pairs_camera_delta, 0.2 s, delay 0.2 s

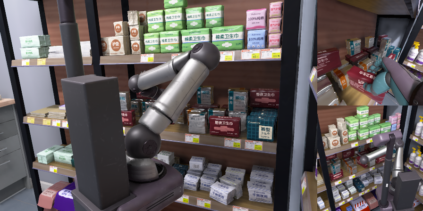R 69 3 1238, 25 64 72, 96 -23 -14, 28, tips 15 23 125, 21 66 126, 4 65 125, -13 62 122, -28 62 109. Base. Camera 1330, -7 -97 -25

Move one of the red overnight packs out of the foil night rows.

position x=+13 y=+40 z=+9 rotation rx=-1.0 ry=+3.9 rz=+4.1 grip=-15 thumb thumb_x=-1 thumb_y=+5 thumb_z=-1 index index_x=+0 index_y=-2 index_z=-1 middle middle_x=+0 middle_y=+0 middle_z=+0 ring ring_x=+0 ring_y=-1 ring_z=-1 little little_x=+0 little_y=+0 little_z=+0 | base forward=+0 left=+0 turn_left=+0.0
